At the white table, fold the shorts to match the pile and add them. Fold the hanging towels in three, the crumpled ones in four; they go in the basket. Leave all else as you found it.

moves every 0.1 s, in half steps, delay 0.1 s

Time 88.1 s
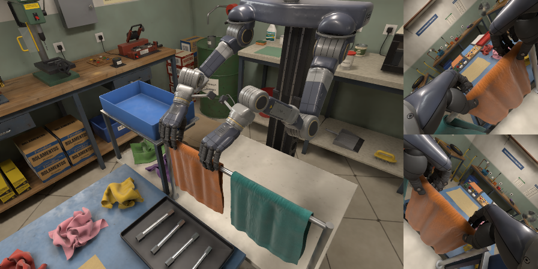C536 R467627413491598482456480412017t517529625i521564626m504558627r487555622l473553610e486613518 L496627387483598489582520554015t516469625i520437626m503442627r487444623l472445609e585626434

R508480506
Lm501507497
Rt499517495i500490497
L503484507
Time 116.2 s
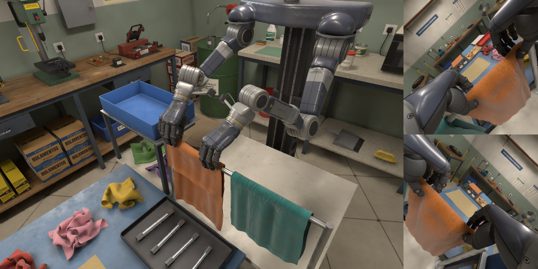C536 R467624413491598481456479413016t517530625i520562626m504558625r488555622l473555609e486612518 L496626387483598489582520554018t517471625i521436627m504439627r487444623l472446609e585626433

R502500504r500499500 L504490505
R499502502i500496499l500499500 L500498500i499508498
R498500499 L498498499
R499496502t500507498m500497500 L502496501r500499500
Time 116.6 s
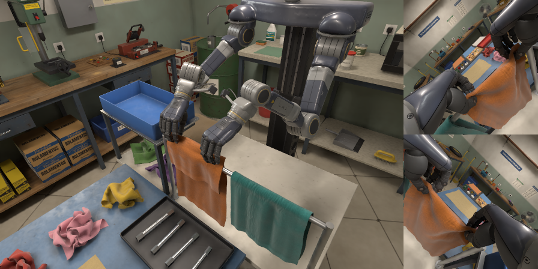C536 R468622414490598481456478413004t516538623i520557625m504557625r488554622l472555609e486612518 L497622388482598488582522554005t516463623i522443625m504444625r488447621l472446609e584625432

R502494504r500499499 L503494502t500492498l500501500
R502492504t500508498i500496499m500497499 L503494502
R500492503i500495499m500497499l500499500 L503492502m500503500
R503492502m500496499 L503492502i499507498l500501500
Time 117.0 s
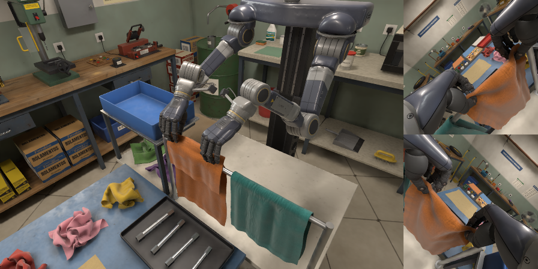C536 R468622414491598481456479413004t516538623i521556625m504556625r488553621l472554609e485611518 L497622388482598488582521554004t516463623i521443625m504444624r488446621l472446609e584625432

Rt500509497l500499500
Ri500495498l500499500 Lt500492498m500504499l500501500
Rl500499500 Li500507498
Ri500495498m500496498 Lt500491497l501501500
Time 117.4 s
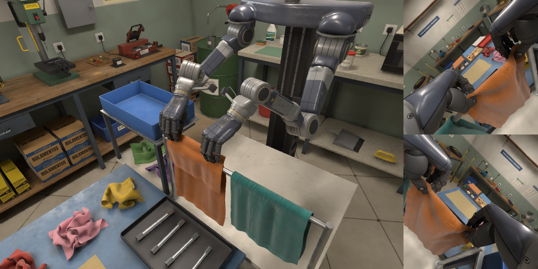C536 R468621414491598481456479413003t516538624i521556625m504556625r488553621l472553609e485611517 L497621388482598488582521554004t516463624i520444625m504445625r488446621l472447609e584624432

L502498501t500490497i500508498l501502500
Lm500504499
Lm500504498l500501500
Li499508497m500505498l500501500
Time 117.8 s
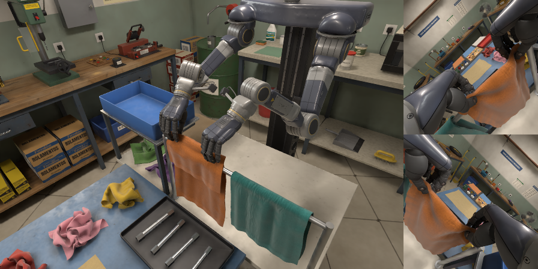C536 R468621414491598481456479413003t516538624i521556625m504555625r488553621l472553609e485611517 L497621388482598488582521554003t516463624i521445626m504446626r488446621l473449609e584624432

Lt500489496
hold
Li500508497
hold
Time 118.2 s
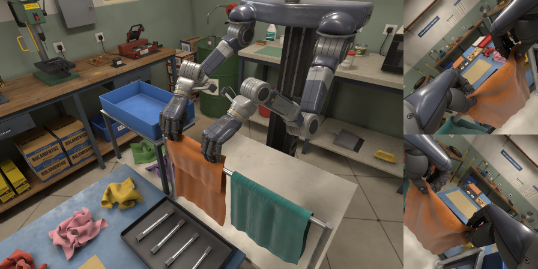C536 R468621414491598481456479413003t516538624i521556625m504555625r488553621l472553609e485611517 L497621388482598488582521554003t515463624i520445626m503446625r488446621l473450609e584624432

hold
hold
hold
R500498503
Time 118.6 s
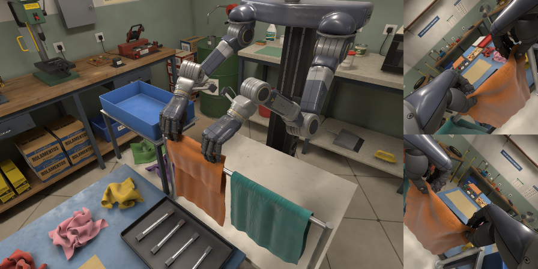C536 R468621414491598481456479413003t516538624i521556625m504555625r488553621l472553609e485611517 L497621388482598488582521554003t516463624i521445626m503446625r488446621l473450609e584624432

R500494503t501513495i499493497m501495498 L503494502t501485495i499510496m501505498
R502482504496500502500t502522491i499488495m501493497r500499500 L503482502498500503500t502476490i499514494m501507496r500501500
R502466504493500503500t502525489i499486495m501492497 L503466502495500506500t503473488i499516493m501508496
R504448505489500505500m500492496e489486502 L505448504493500510500
R505436506487500508500t502525489m500491496r500498499l500499500 L506436505492500511500r500501499
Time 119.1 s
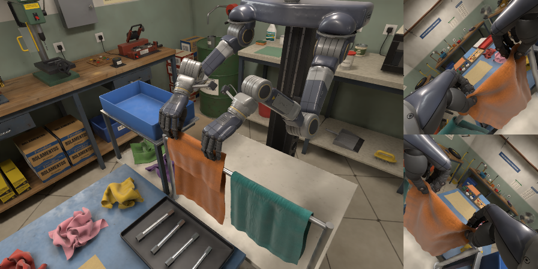C536 R468617414490597479456476413002t516539623i521555625m505556625r488552621l472553609e485611518 L497617388480597487581524553002t516462624i522445626m504447625r488447621l473450609e584624431

R504428508484500508500i498486494 L508426506489500515500
R503424510484500508500t502526488i498485494m500490496l500499500 L508422506490500517500t502473488i497517493m500509496r500501500
R506422509481500509500 L508422506490500517500
R506420509480500510500l500499500 L508422506488500516500l500501500
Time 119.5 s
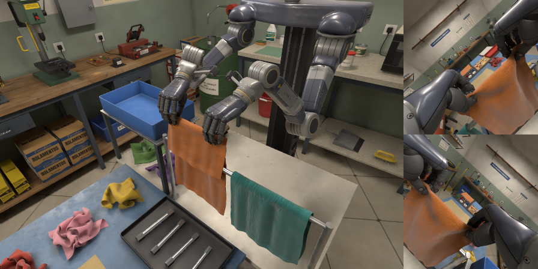C536 R468602415484593468458464416002t516539623i520556625m504555626r488551620l472552609e482608518 L498602389470593480578536551001t516462624i521445626m504446625r488448620l473450609e582622429

R506422509480500510500e489482502 L510422507487500518500r500501500
R507422510481500509500t503526488 L510422507487500518500
R506422512481500509500i500484493 L510422507490500517500
R506424512481500509500 L510422510490500517500m502509496r500501500
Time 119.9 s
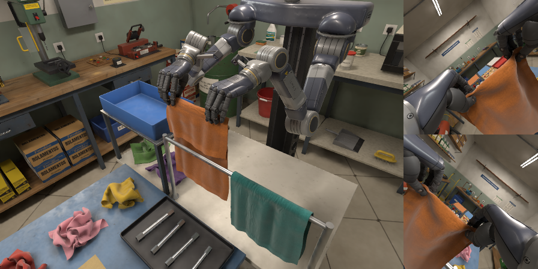C536 R469585416477586455461449423001t515539623i520556626m503555626r488551620l472551609e480605519 L499585390458586472572551547001t514461623i517444626m503447626r488449620l473451609e581619427

R506422512481500509500 L510422510488500516500
R508420513483500510500m502490495 L509422511488500516500i503519492
R508420513483500510500e489474495 L509420511488500516500r500501500e490472483
R507420515483500507500e488472496 L508418513488500516500e488468482
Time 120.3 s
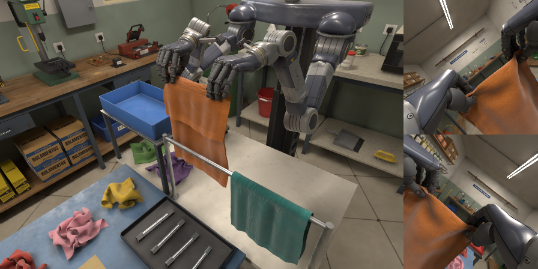C536 R470567418472578444465437431001t517540623i523556626m503555626r488551620l472551609e479601517 L500568391447578465565563543001t515461623i519444626m504446626r488450620l473451609e578614425

R507422517485500507500e489470495 L507422515491500516500m500510495
R504426518487500508500e492472494 L504426518492500514500i497519492r500501500
R499430522488500506500e491474499 L501430523492500511500
R493434527489500505500e488472503 L494434528493500510500
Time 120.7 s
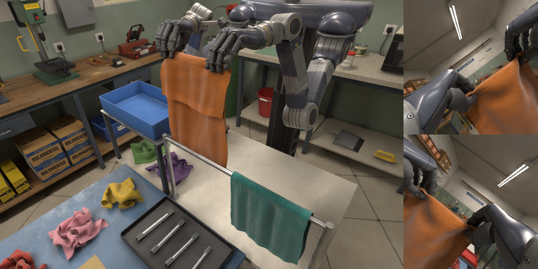C536 R471550421467569435469428438001t518540623i524556626m504556626r488551620l472551609e477594516 L501550394439569460557573538000t517460623i524445626m503447626r488451620l473451609e574607421

R481436540489500505500 L479436539494500508500t502474488i494516493r500501500
R468442551492500504500 L466440550495500506500
R457454556493500503500 L457454556496500505500
R450468555 L452470556498500503500r500501500
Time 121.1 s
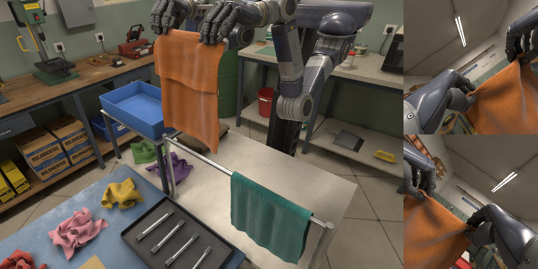C536 R466536428465563431472422444001t518540623i524556626m504556626r488551620l472551609e473589519 L496536401435563457553578535000t516460623i525446626m503447626r488452620l473451609e567597422

R448484551 L451484554i495517493
R449494550 L449492550
R446498550e489508546 L446496550r500501500
R444498553 L445498552
